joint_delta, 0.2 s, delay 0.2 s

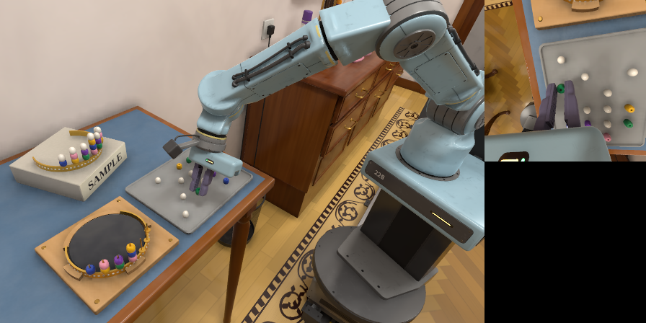R joints 0 55 -35 85 -95 -57 -79, 683 -173 839, 37 19 -91, 44 -90 -1, 13. Torso joints 477. Camera 905 257 1289, -49 -62 -61, -83 55 10

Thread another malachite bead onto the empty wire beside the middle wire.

R487563493279441425731494
